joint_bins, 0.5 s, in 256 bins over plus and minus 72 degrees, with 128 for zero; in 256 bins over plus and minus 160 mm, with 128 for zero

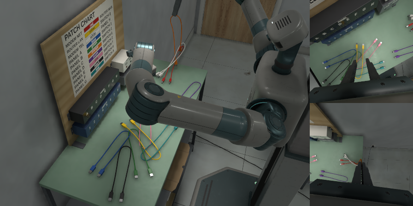R joints 126 62 -103 86 -81 100 -151, 613 -509 347, 21 -2 -98, -11 -99 0, 3. L joints 118 30 -108 108 -74 75 -129, 584 104 218, 13 -5 -99, -38 -93 0, 36. Torso joints 633. Base. Camera 211 977 1054, 24 -70 -67, -94 -34 2

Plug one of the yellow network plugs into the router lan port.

131 126 130 128 130 132 129 0 128 128 128 128 128 128 128 72 128 128 128 128
